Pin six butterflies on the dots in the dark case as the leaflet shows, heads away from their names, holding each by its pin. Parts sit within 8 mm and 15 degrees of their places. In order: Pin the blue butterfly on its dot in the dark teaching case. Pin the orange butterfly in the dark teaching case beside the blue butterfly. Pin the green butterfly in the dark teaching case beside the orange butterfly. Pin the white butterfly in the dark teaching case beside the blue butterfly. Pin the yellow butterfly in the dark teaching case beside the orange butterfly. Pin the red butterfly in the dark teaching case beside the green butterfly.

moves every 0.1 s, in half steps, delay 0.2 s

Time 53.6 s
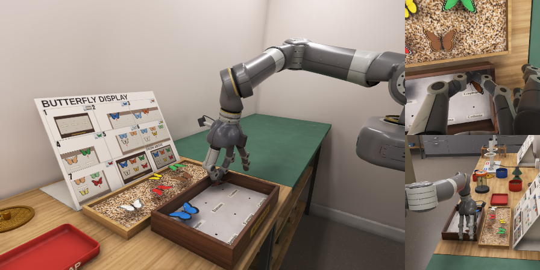C515 R516576419490598515568496573000t500488675i530610668m500508678r470610668e585482482

R504500492502506494500
R504500490502506492500
R505500486502508490500t500505498m500493496
R509500484502510490500t500509496i500497502m500487493r500497502e475490477
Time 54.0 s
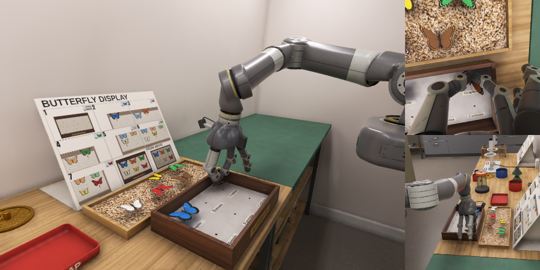C515 R517576418493599515570494571000t500489675i530610668m500506677r470610668e583481480

R509498486503510488500t500509496i500493504m500487493r500493504e475492477
R509498484503510488500t500509496i500492505r500492505
R509500484503512488500t500509496i500492504m500486493r500492505
R509500482503512486500t500510496i500493504m500485493r500493504
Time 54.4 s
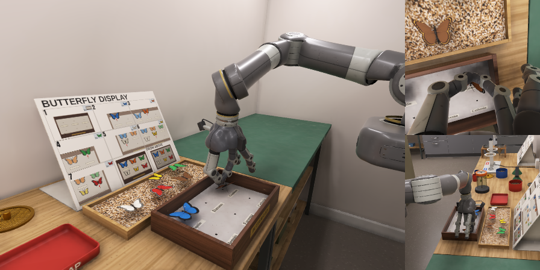C515 R519576415501598517574487566000t500490674i530608669m500505676r470608669e578479476

R509500482503510486500i500493504r500493504
R507500484
R509500486500502498500t500506497i500492503m500489495r500494503
R509500488t500509496i500496502m500486493r500497501
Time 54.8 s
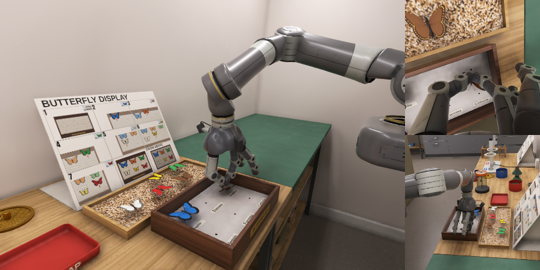C515 R521576412512597519578478559000t500491674i530599674m500505676r470599675e572475469

R504498492i500498501
R500492498i500501500
R498486504m500484493e504496502
R500476504i500501499e506492502
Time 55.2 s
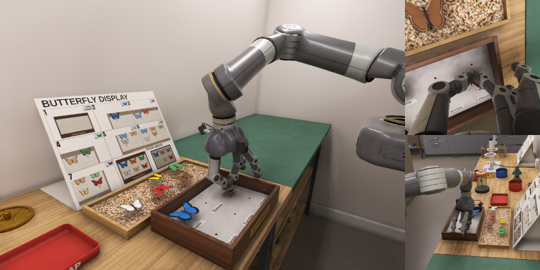C515 R522576409514597519578478559000t500491674i530593677m500506677r470594677e571474468

R502468500
R504462494t500504498i500494502m500492496r500493502
R508460490t500499500i500499500m500498499r500499500
R509466488i500507497r500507497e506476494
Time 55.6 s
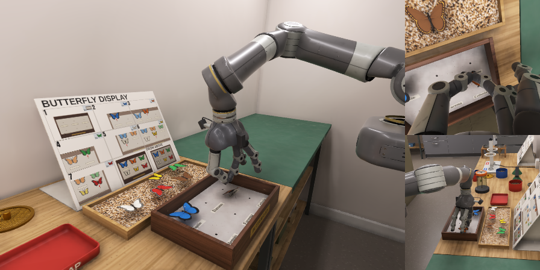C515 R522571409513597519578478559000t500490675i530594677m500507678r470594677e573472468

R508474490i500513494r500514494e504482494
R504486494i500514493m500497498r500514493e502490496
Ri500510495r500510494e498500498
R500500500i500507496r500507496
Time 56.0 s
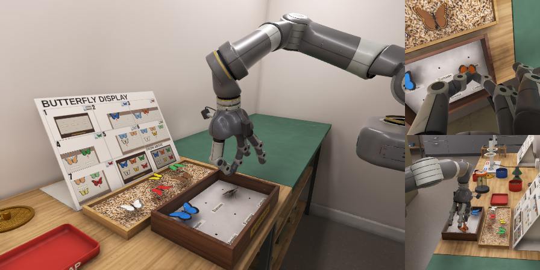C515 R524564407513597519578478559000t500488675i530598675m500508678r470598675e574466467

hold
Ri500503498m500498499r500503498
Rt500492502i500504498m500509503r500504498
Rt500468509i500508494m500530508r500508495
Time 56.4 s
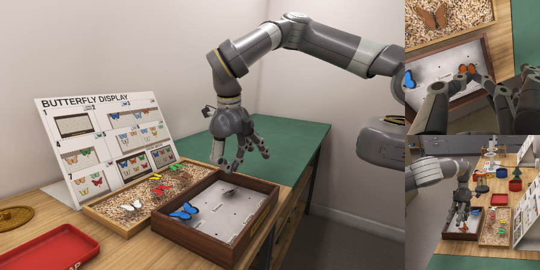C515 R524563407513597519578478559000t500488675i530609669m500508678r470609669e574466467

Rt500439508i500512491m500558507r500512491
Rt500433502i500512490m500572499r500511491
Rt500446495m500554494r500508493
Rt500467491m500532491r500505496
